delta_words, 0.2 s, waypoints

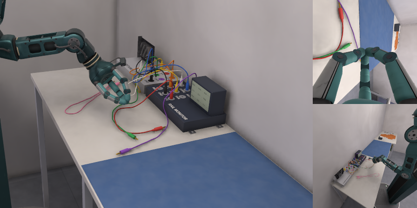R -66 565 1142, 67 49 -56, -17 -64 -75, 0, tips 0 -7 153, 7 4 153, -6 4 154. Base. Camera 677, 3 45 89, 100 -6 0

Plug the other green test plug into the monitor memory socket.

R left 1 down 27 near 3 tipaway 12 cw 12 tipright 1t500505497i495496497m507496496 B500500500
